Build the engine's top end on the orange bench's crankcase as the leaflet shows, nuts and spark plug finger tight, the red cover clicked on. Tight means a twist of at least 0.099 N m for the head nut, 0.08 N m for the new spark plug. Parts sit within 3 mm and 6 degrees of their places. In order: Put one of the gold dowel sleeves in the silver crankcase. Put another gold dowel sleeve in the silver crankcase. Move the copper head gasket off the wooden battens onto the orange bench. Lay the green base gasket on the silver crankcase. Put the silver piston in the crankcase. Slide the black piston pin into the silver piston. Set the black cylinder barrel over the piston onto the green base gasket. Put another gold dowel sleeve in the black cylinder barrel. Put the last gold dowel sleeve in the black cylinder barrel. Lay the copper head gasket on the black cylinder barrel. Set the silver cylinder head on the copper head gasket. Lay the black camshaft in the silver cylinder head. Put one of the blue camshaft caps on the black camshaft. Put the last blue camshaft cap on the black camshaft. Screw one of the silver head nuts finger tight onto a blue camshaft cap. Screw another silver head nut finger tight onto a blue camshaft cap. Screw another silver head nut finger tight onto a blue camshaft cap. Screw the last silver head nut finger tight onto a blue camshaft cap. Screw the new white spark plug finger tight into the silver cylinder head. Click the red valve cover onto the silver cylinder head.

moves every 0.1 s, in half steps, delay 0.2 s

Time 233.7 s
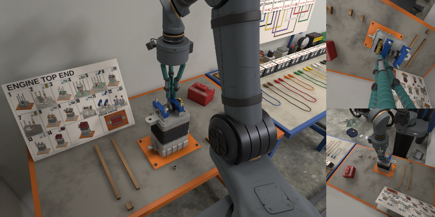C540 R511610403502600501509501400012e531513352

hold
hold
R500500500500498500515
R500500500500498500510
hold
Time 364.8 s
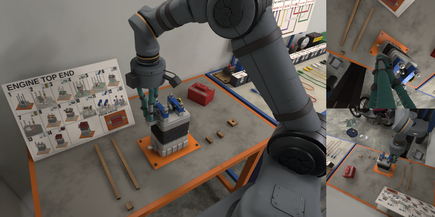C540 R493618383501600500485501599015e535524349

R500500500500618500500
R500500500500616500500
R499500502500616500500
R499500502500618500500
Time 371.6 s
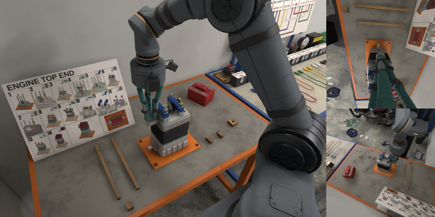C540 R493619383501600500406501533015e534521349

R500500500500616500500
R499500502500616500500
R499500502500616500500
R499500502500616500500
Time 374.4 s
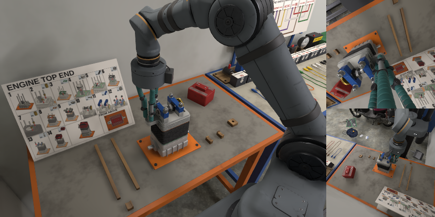C540 R493619383500600500435500424015e536527348

R500500500500492500500
R500500500500452500500
R500500500500408500500
R500500500500388500500
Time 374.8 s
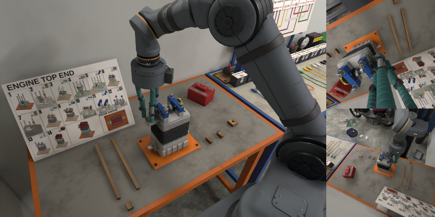C540 R493619383500600500436500423026e536527348

R500500500499384502500
R500500500499382502500
R500500500501382503500e502500501
R500500500502384501500
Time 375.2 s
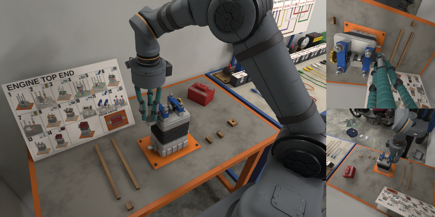C540 R493619383500600499507499400026e536526349

R501500498500384500500
R498500499500384500500
R499500502499384502500
R502500501499384502500
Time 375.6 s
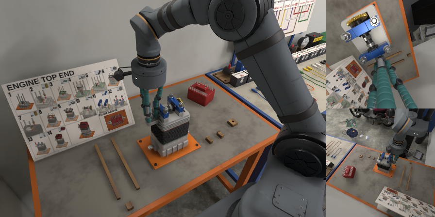C540 R493619383500600500581500441026e536525349

R503500499500384500500e497500501
R498500499500382500500
R497500501500382500500
R500500500500384500500
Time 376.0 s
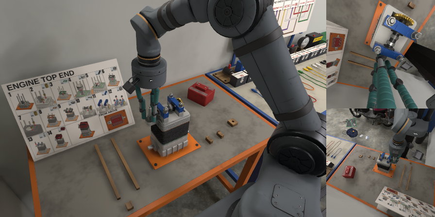C540 R493619383499600499597501524026e535524349

R502500501500384500500
R502500501500384500500
R500500500500384500500e497504501
R500500500500384500500
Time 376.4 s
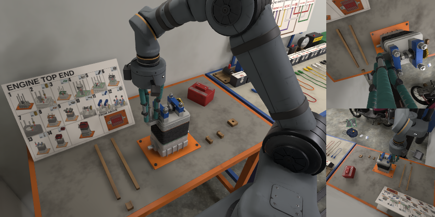C540 R493619383500600499553501585026e535523349

R501500498499382502500
R500500500499382502500
R500500500500384500500
R499500502500384500500
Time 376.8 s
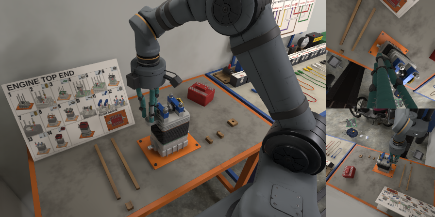C540 R493619383500600499459501591026e535522349

R500500500500392500500
R500500500500432500500
hold
R500500500500496500500
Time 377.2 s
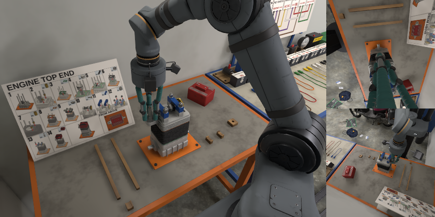C540 R493619383500600499404500530026e534521349

hold
hold
R500500500500502500474
hold
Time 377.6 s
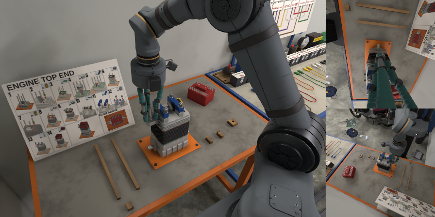C540 R493619383500600499402500518026e534521349

hold
hold
hold
hold
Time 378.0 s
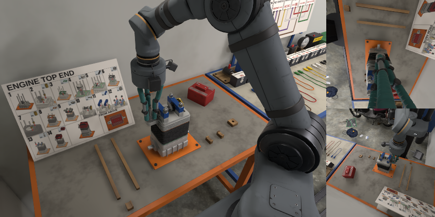C540 R493619383500600499402500519016e534521349

hold
hold
hold
hold
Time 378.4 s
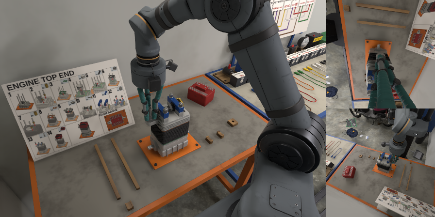C540 R493619383500600499402500519015e534521349

R500500500501548498500e503506497
R500500500501596498500
R500500500501614498500
R500500500501616498500
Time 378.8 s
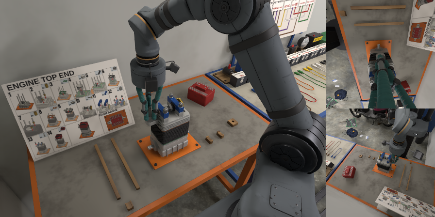C540 R493619383501600499405501532015e534522349

R500500500501618498500
R500500500500618500500
R500500500500616500500e501508503
R500500500499616497500
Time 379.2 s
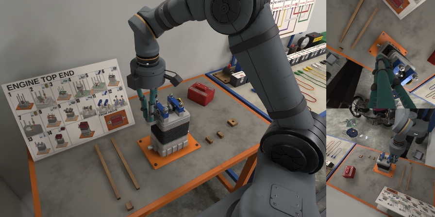C540 R493619383501600499474501597014e534522349

R500500500498616499500
R500500500500618500500
R500500500501618498500
R500500500499616497500e504512500
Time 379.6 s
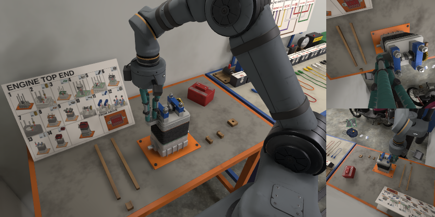C540 R493619383500600499557501582014e534523349

R500500500499616497500
R500500500500616500500
R500500500500618500500
R500500500501618498500
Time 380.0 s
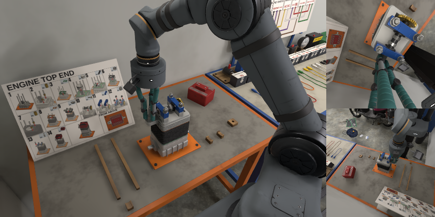C540 R493619383500600498598500520015e535525349

R500500500501616498500
R500500500501616498500
R500500500499618497500
R500500500499618497500e500508500
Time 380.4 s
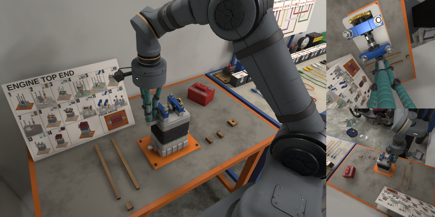C540 R493619383499600499571500430014e536525349

R500500500501616498500
R500500500501616498500
R500500500501618498500
R499500502501610498500e503510499
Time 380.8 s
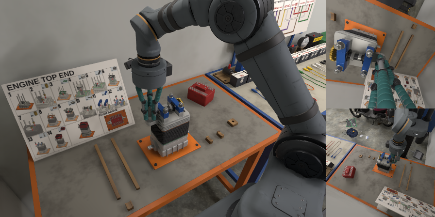C540 R493619383499600500492500400014e536526348

R499500502500568500500
R500500500500524500500
hold
hold
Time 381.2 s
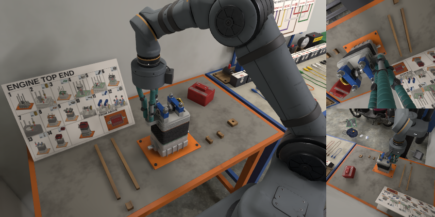C540 R493619383499600500435500424014e537527348

R500500500500500500514
R500500500500500500511
hold
hold
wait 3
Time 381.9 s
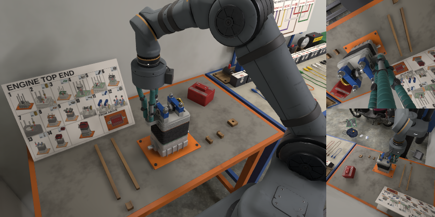C540 R493619383500600500434500425016e537527348

hold
R500500500500492500500
R500500500500452500500
R499500502500408500500
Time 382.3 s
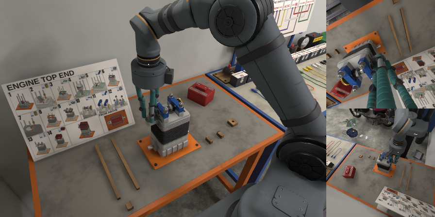C540 R493619383500600500435500424026e537527348

R499500502500388500500
R500502500500384500500
R501500498499382502500
R500500500499382502500
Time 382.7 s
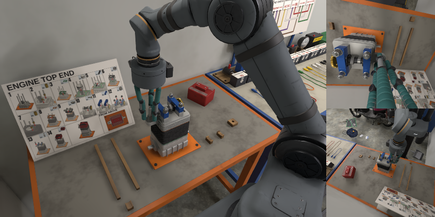C540 R493619384500600500485500401026e536526348

R500500500500384500500e500502500
R500500500500384500500
R500500500499384502500
R500500500499384502500
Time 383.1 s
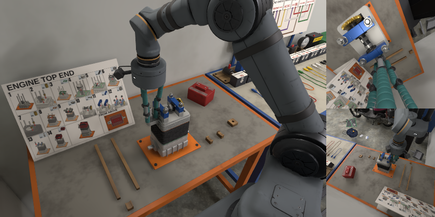C540 R493619383500600499566500425026e536525349

R500500500502384501500
R500500500502382501500
R500500500500382500500
R500500500500384500500
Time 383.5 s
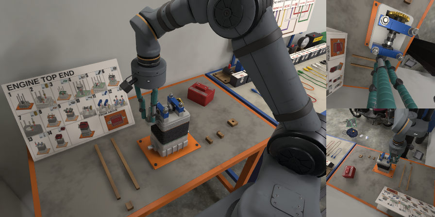C540 R493619383499600499600501502026e535524349

R500500500500384500500e500504500
R500500500500384500500
R502500501500384500500
R500500500500384500500
